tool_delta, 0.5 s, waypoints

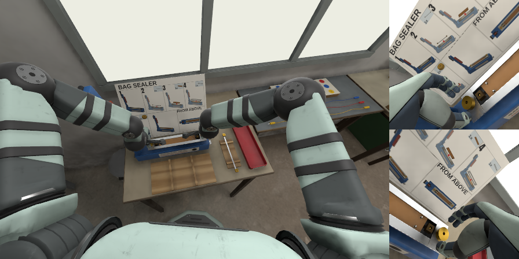R 37 631 392, -1 100 -1, 3 1 100, 38, tips 13 14 104, 20 64 106, 5 65 105, -8 34 56. L -210 631 344, 0 100 -1, 27 -1 -96, 38, tips 13 -14 104, 20 -65 105, 5 -65 105, -9 -34 55. Base. Head 4 57. Camera 756, 0 84 54, 100 0 0

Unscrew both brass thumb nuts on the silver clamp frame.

R497504520499499534499t500500500i500500500m500500500r500501500 L503498520500501513497t500498500i500501500m500502500r500500501
